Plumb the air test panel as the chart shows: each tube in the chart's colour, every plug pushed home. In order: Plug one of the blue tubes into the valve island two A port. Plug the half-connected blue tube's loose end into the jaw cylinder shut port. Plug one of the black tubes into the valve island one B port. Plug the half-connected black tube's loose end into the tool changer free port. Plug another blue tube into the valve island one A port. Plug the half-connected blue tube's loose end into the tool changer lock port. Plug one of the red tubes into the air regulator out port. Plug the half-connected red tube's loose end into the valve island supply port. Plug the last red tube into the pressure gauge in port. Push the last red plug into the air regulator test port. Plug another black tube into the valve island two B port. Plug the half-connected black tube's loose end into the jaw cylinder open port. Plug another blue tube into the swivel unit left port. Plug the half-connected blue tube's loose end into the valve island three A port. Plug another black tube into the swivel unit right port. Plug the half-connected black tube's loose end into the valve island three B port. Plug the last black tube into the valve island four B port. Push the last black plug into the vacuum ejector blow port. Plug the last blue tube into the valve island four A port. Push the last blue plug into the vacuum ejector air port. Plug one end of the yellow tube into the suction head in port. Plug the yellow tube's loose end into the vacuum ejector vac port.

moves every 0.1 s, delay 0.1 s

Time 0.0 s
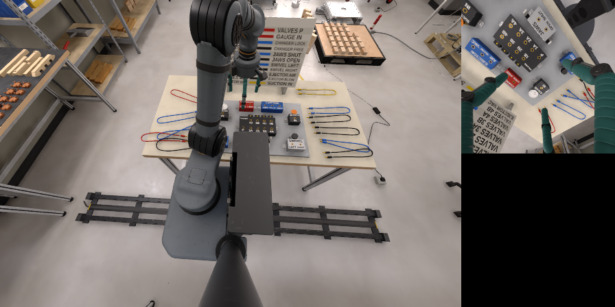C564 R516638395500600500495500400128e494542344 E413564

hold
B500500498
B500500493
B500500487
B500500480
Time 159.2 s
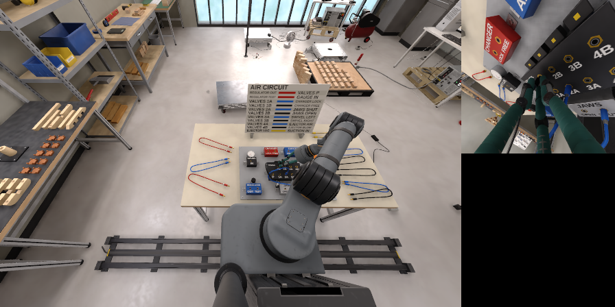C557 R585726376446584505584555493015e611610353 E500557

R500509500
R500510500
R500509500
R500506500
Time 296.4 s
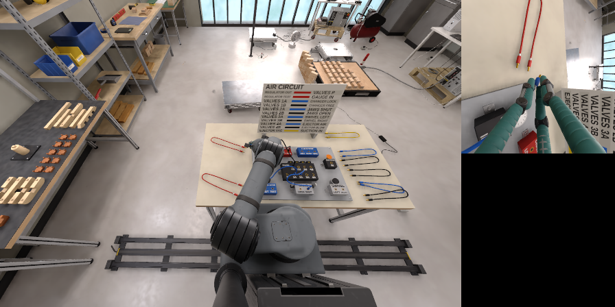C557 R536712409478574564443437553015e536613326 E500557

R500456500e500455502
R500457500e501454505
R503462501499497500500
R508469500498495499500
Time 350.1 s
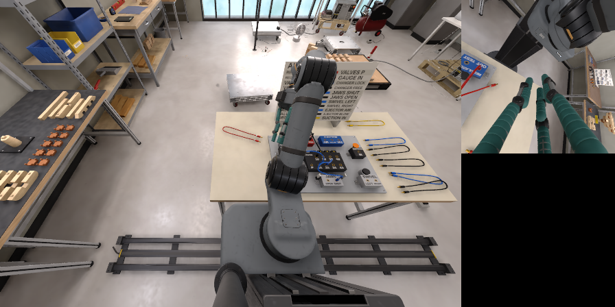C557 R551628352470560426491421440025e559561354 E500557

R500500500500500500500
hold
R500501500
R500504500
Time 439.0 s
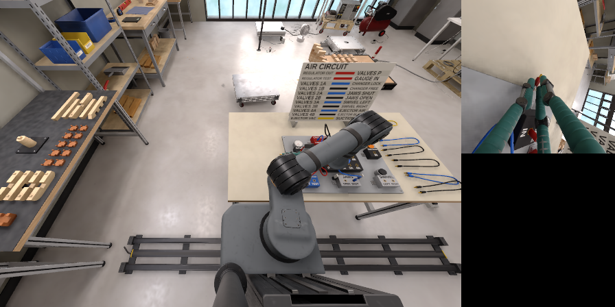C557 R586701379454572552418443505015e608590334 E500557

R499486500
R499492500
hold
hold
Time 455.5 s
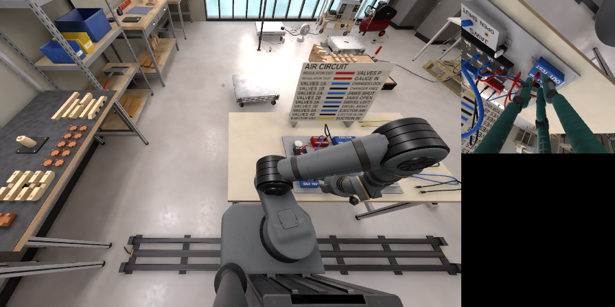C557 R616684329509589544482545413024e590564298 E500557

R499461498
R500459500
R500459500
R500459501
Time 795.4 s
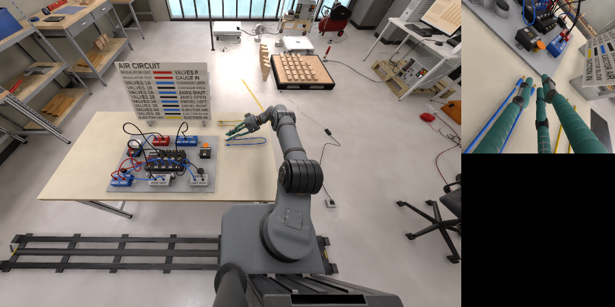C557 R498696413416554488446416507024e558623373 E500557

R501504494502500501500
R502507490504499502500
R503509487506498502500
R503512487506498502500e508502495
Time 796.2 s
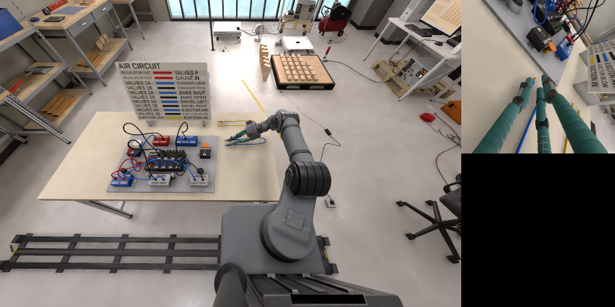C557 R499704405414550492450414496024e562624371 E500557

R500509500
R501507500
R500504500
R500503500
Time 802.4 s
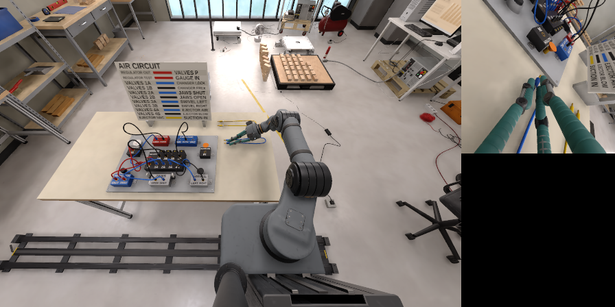C557 R499702405414551492449414495015e562621371 E500557

R500485499
R499492500
hold
R500499500
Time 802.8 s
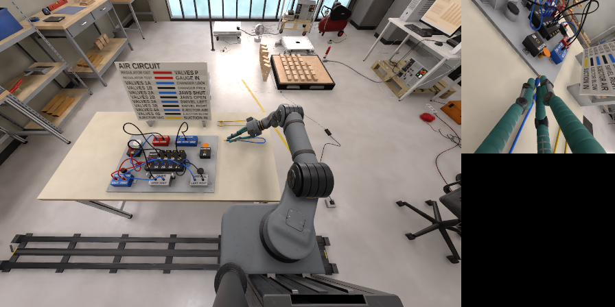C557 R499695405414551492449414495015e563614371 E500557

hold
hold
hold
hold
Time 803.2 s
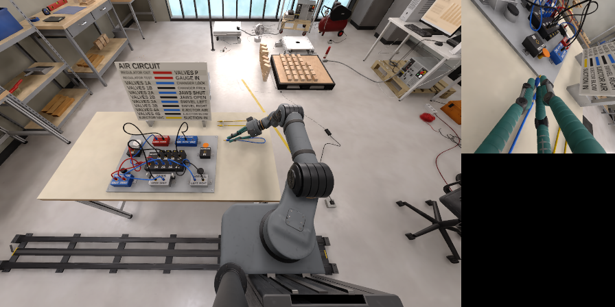C557 R499695405414551492450414495015e563614371 E500557

hold
R500495500
R500489500
R500480500
R500471500
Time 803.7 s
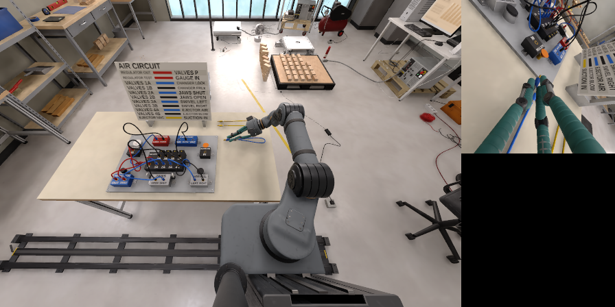C557 R499692405414551492450414495015e563612371 E500557

R500463500
R499457500
R499455500
R500456499
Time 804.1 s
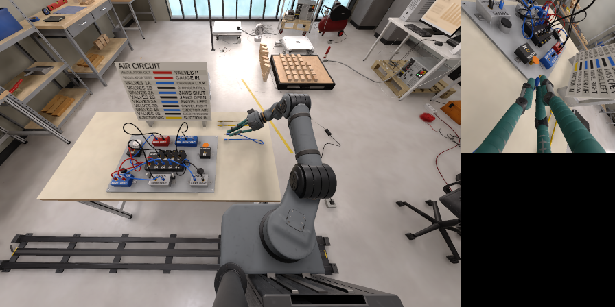C557 R499677405414551493449414495015e563598369 E500557

R500456499
R500455500
R500455500
R500456500
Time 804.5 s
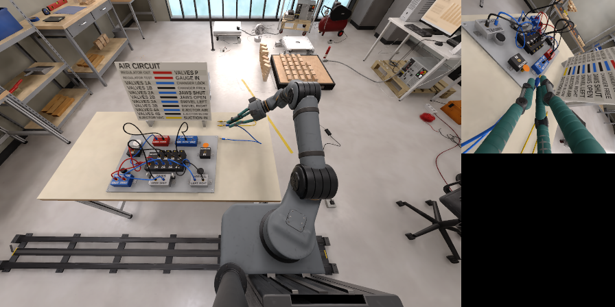C557 R499655405414551492449414495015e564580363 E500557

R499457500
R498459500500499500500
R496464498502497498500
R493472496504496497500
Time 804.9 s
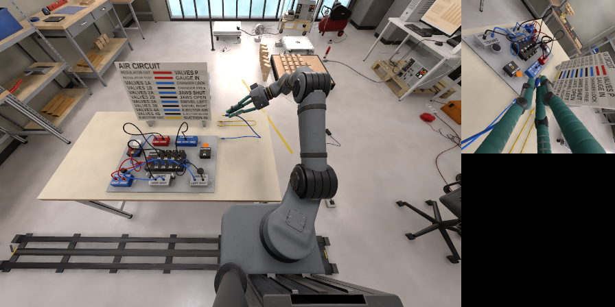C557 R499639405415551492449414495015e563573359 E500557

R488481494506494494500
R484490492509492492500
R482496491510490490500
R482499490511490489500
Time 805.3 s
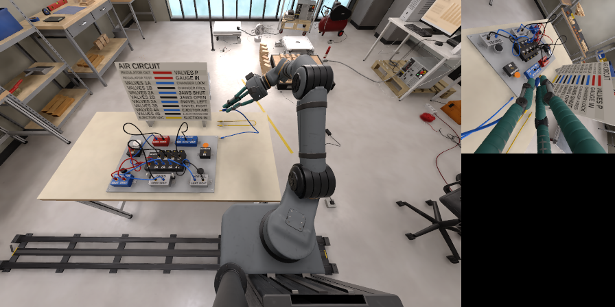C557 R495630403420559490443420482015e558565355 E500557

R482499490511490489500
R482499489511490489500
R482500489511490489500
R481500489511490489500
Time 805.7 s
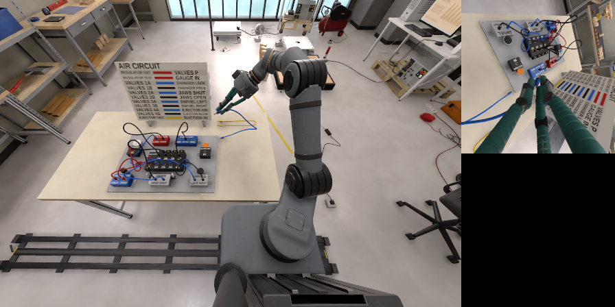C557 R487629398432573490435435461015e549560350 E500557

R482500489511490489500e480492486
R482500489511490488500e480493485
R482500489511491489500
R482500489511490489500
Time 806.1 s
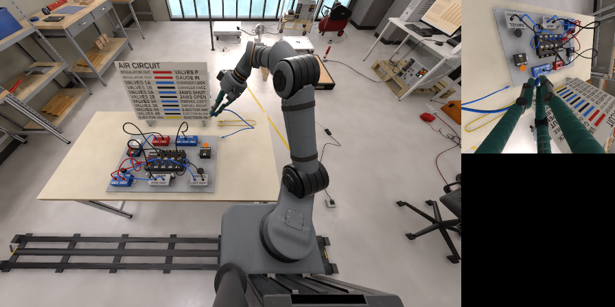C557 R479629393447585494433454442015e540555344 E500557

R480500487511490489500
R477500486511490489500
R474500484511490488500
R471501483511490488500
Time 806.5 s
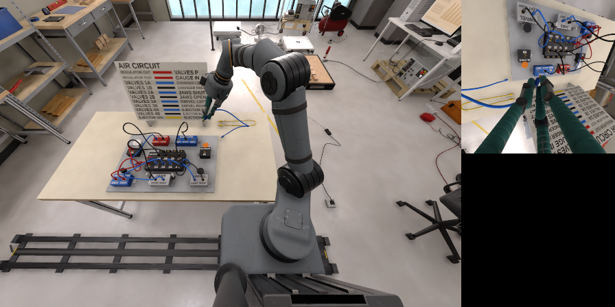C557 R469629387463593504438479424015e528551336 E500557

R469501482511490489500
R468501480511490489500
R468501480511490489500
R468501480511490489500
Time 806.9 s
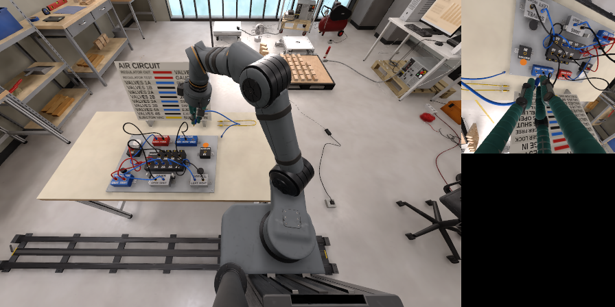C557 R457629380476596513448499415015e518550330 E500557

R468501481511490489500
R468501481512491489500
R468501481512491489500
R469501480511490489500
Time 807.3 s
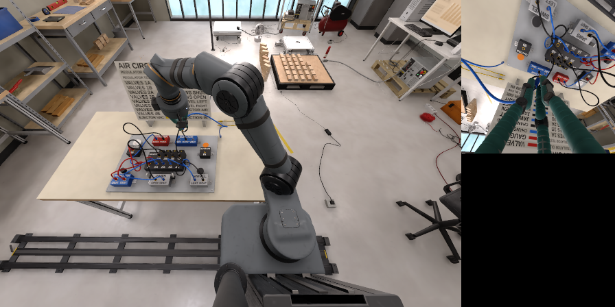C557 R443630371489596527462521410015e503551323 E500557

R469502480511490489500
R470503481511490489500
R472507484510491490500
R477512486509493492500
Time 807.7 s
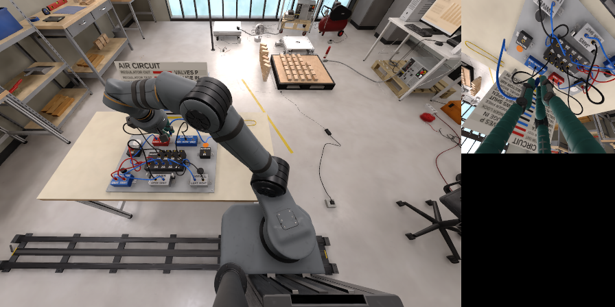C557 R430631363499591542481541411015e486555315 E500557

R484522490507495494500
R490530494504496496500
R495537498
R499542500
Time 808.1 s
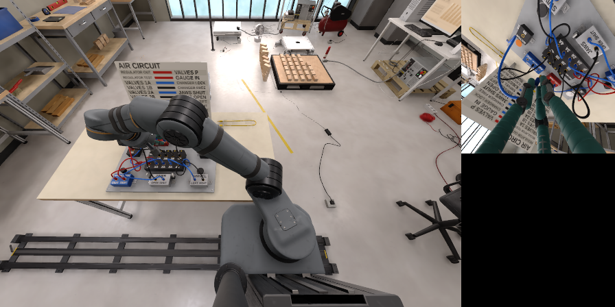C557 R422640358505586551493551414015e475561310 E500557

R501545500
R501544499
R500543499
R500543500e493524504
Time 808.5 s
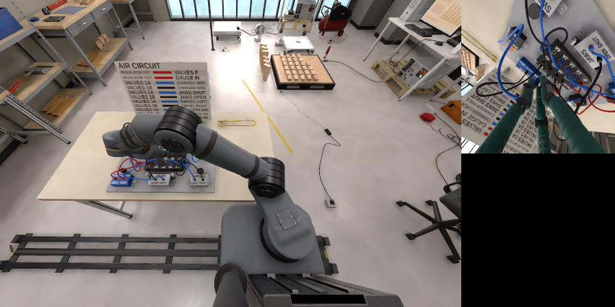C557 R422661358505586551493551414015e469572312 E500557

R500541500e494527504
R501537500e494524503
R501531499e494519502
R500525500e495516502
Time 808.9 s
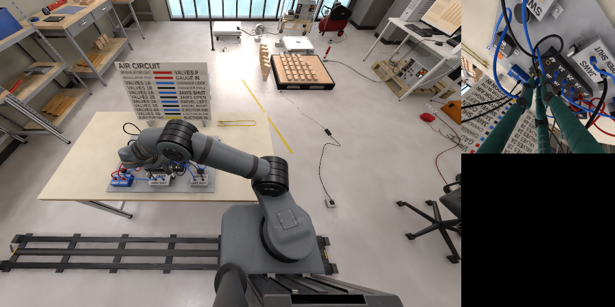C557 R422677358505586551493551414015e467581313 E500557

R499517500e496511501
R499511501
R499505500
hold
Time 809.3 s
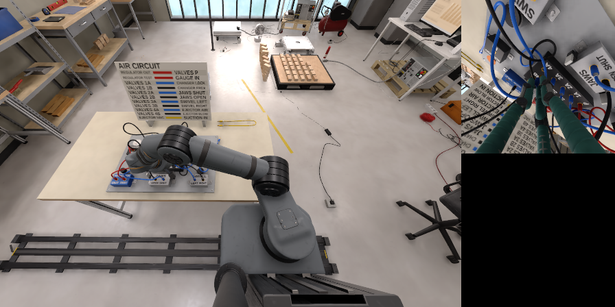C557 R422685358504586551493551414015e465586313 E500557

hold
hold
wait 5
R500503500
R500506500
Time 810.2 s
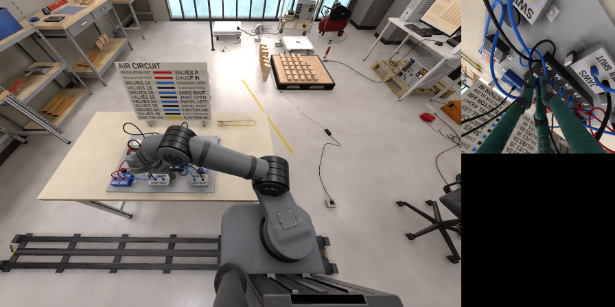C557 R422685358504586551493551414015e465586313 E500557

R501509499501500499500
R501511499
R500511501
R499509502
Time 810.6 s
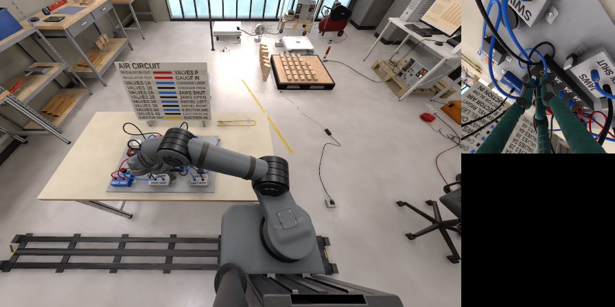C557 R422688357505586552493552415015e464588313 E500557

R499509503500500499500
R499508503
R498507502
R499505501
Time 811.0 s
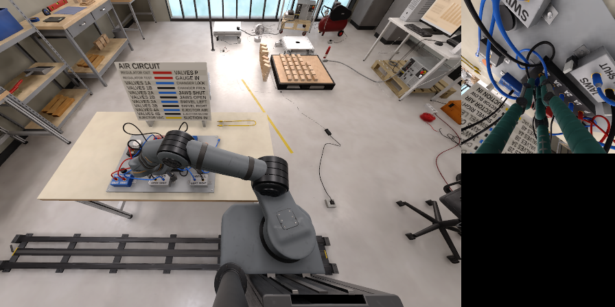C557 R422691358505585552493552415015e463591313 E500557

hold
hold
hold
R500504501
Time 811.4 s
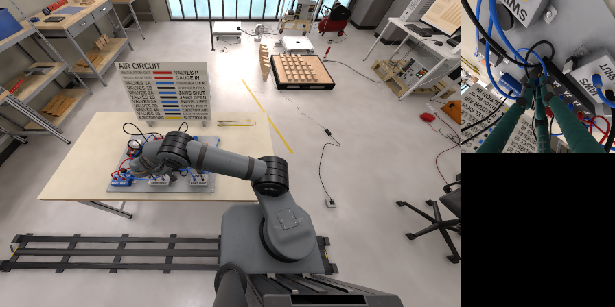C557 R422692358505585552494552415015e463591313 E500557

hold
R500505501
hold
R500505501
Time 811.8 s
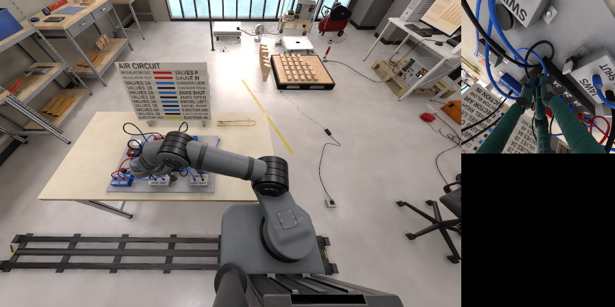C557 R422692358505585552493552415015e463591313 E500557

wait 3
R500505501
R500507501
R501509501
R502511501
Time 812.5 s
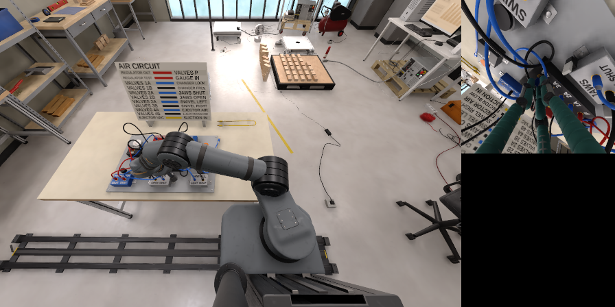C557 R421692358505585552494553415015e462592313 E500557

R503512501
R503513501
R503514501
R504514501
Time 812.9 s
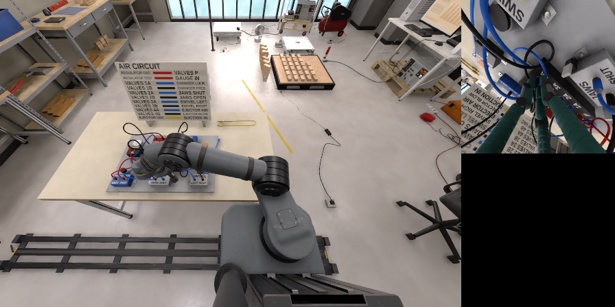C557 R421694358504585553493553416015e462593313 E500557

hold
hold
hold
hold
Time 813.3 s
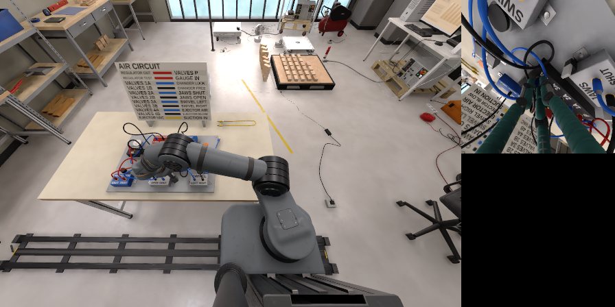C557 R421694358504585553493553416015e462593313 E500557

R502506501
R500501501498501498510
R500500501498501499509
hold
R500502501500500499500
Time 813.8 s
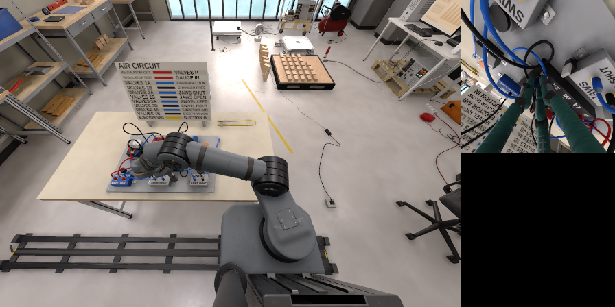C557 R422694358505586552493552415021e463592313 E500557

hold
R500502501
R501500501
R501498501499500500500
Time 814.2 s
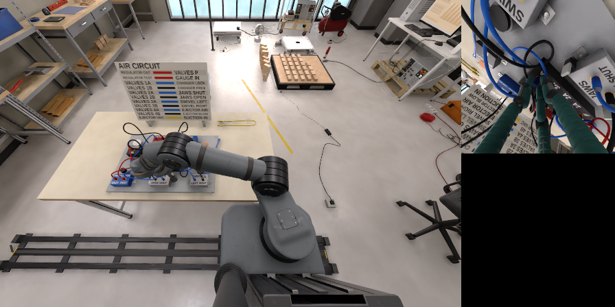C557 R422693358505585552493552415023e462592313 E500557

R500497502498500500500
R500497503497500500500
R500497503496499500500
R500499503496499501500
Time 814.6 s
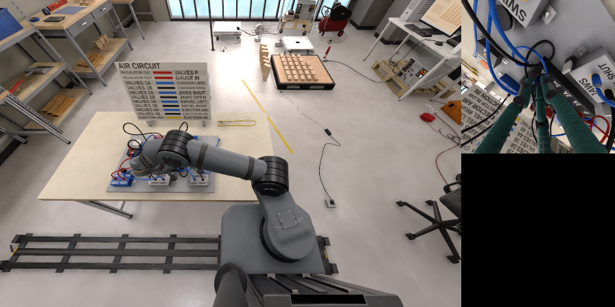C557 R422692358505587550493550414023e463590314 E500557

R500500503497500501500
hold
hold
hold
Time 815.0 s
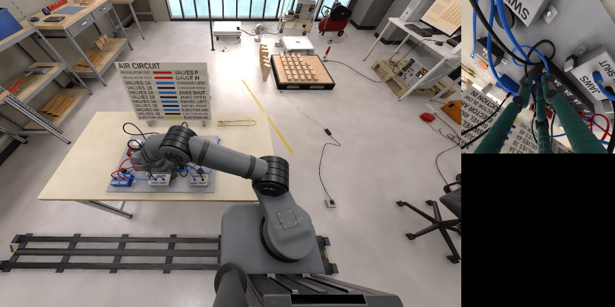C557 R422691359504589546493546411025e465589316 E500557

R500500501500500500490
R500501501500500500490
R500501501500500500490
R499501501500500500490
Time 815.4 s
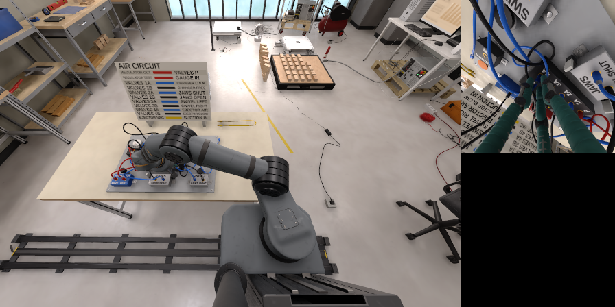C557 R422691359504589546493546411016e465589316 E500557

R499500501500500500486
hold
hold
hold
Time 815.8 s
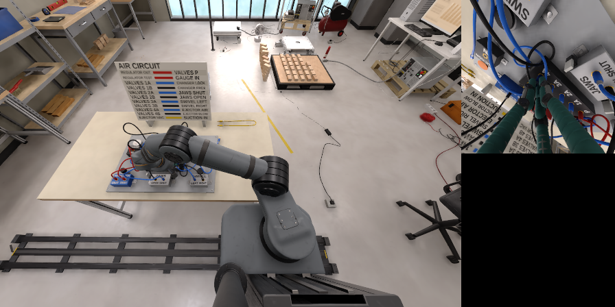C557 R422691359504589546493546411010e465589316 E500557

hold
hold
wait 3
R499501500
R500503500
